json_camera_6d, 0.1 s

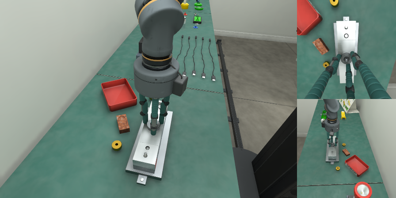R 15 70 502, -1 75 66, 87 -31 37, 39. Camera 462, 2 -75 -66
{"arm": {"position": [0.015, 0.070, 0.502], "rotation": [-0.484, -0.586, 0.650, 0.875, -0.313, 0.370], "gripper": 0.039}}

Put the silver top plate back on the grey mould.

{"arm": {"position": [0.015, 0.071, 0.503], "rotation": [-0.483, -0.584, 0.652, 0.876, -0.311, 0.370], "gripper": 0.029}}
